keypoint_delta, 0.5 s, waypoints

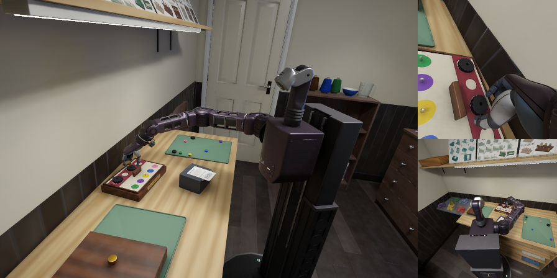R -320 601 985, 0 100 0, -94 0 -35, 28, tips 12 11 105, 13 67 105, 5 36 61, -8 33 52, -19 33 48. Base. Camera 669, 3 41 91, 100 -8 0

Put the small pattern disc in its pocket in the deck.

R596483678497500487500500514t500500500m500500501r500501503l501500502 B500500500
